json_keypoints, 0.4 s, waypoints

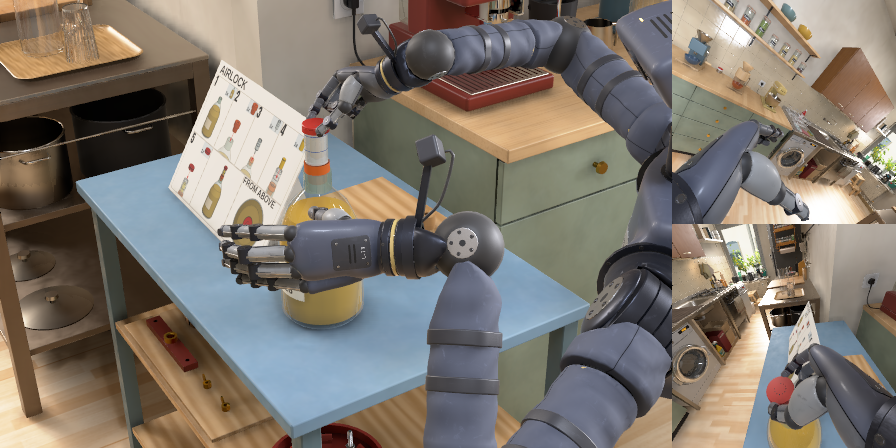R 635 -153 1138, 54 46 -70, 65 -76 0, 26, tips 15 18 124, 15 72 125, 6 45 63, -11 43 57, -22 42 52. L 457 350 1245, 86 -45 -22, -48 -87 -11, 96, tips 15 12 123, 21 -106 124, 4 -106 125, -13 -107 122, -28 -104 102. Base. Camera -15 1232 1799, 36 -80 -49, -92 -40 -3
{"right": {"points": [570.5, -208.1, 1221.8, 620.5, -135.1, 1137.5, 650.3, -169.9, 1137.5], "thumb": [14.9, 17.7, 124.4], "index": [14.8, 72.3, 125.5], "middle": [6.1, 44.8, 63.0], "ring": [-10.6, 42.7, 57.0], "little": [-21.5, 41.6, 51.7]}, "left": {"points": [353.8, 404.2, 1271.5, 429.5, 299.4, 1239.0, 485.5, 400.3, 1251.3], "thumb": [15.0, 12.0, 123.1], "index": [21.1, -105.6, 124.2], "middle": [4.0, -106.2, 125.3], "ring": [-12.6, -106.9, 121.5], "little": [-28.2, -104.4, 102.2]}, "base": [0.0, 0.0, 0.000]}

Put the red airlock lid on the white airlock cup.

{"right": {"points": [570.9, -207.7, 1216.3, 625.8, -140.5, 1131.9, 645.9, -163.9, 1131.9], "thumb": [15.9, 26.1, 123.5], "index": [15.8, 63.7, 124.1], "middle": [6.2, 44.8, 63.0], "ring": [-10.8, 42.8, 56.9], "little": [-21.6, 41.4, 51.2]}, "left": {"points": [353.6, 404.6, 1271.4, 429.4, 299.8, 1239.0, 485.3, 400.7, 1251.2]}}
